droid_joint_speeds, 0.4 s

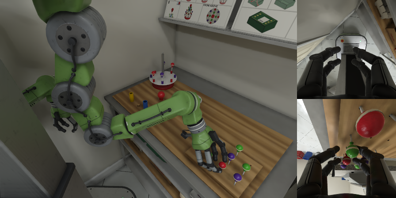R joints 83 -21 20 114 124 104 97, 24 -580 70, -34 -46 -82, 80 -60 0, 32, tips 18 -24 147, 18 24 147, -18 24 147, -18 -24 147. L joints -39 -57 58 99 44 -125 172, 241 70 25, 0 0 -100, 0 -100 0, 29, tips 18 23 147, 18 -22 146, -18 -22 146, -18 23 146. Torso joints 731. Base. Camera -320 -386 619, 80 7 -60, 5 -100 -6

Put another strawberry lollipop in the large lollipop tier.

[0.00, 0.00, 0.00, 0.00, 0.00, 0.00, -0.01, 0.78, 0.000, 0.010, 0.000, 0.000, -0.008, 0.000, 0.000, -0.006, 0.001, 0.000, 0.007, 0.000, 0.00, 0.00, 0.00, 0.00, 0.00, 0.00, 0.00, 0.77, 0.000, 0.000, 0.000, 0.000, 0.000, 0.000, 0.000, 0.000, 0.000, 0.000, 0.000, 0.000, 0.000, 0.000, 0.000, 0.000]
